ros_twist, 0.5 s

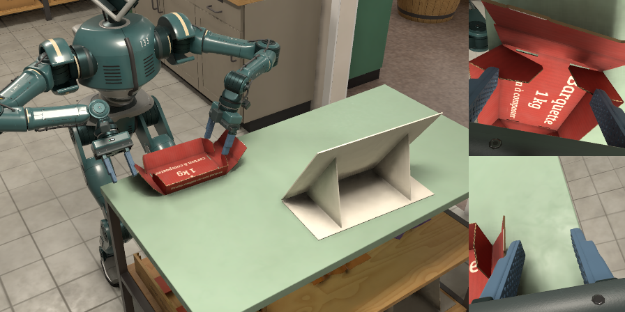R 461 -181 882, 75 0 -66, -1 -100 0, 50. L 442 142 872, -1 -36 -93, 100 1 -1, 99. Base. Camera 1741 -588 1862, -70 43 -57, 53 85 0

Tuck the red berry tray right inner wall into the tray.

right_twist: {linear: {x: -0.001, y: 0.091, z: 0.029}, angular: {x: 0.00, y: 0.00, z: 0.00}}
right_gripper: {position: 0.050}
left_twist: {linear: {x: 0.000, y: -0.022, z: -0.006}, angular: {x: -0.01, y: 0.00, z: 0.01}}
left_gripper: {position: 0.073}
cmd_vel: {linear: {x: 0.000, y: 0.000}, angular: {z: 0.000}}
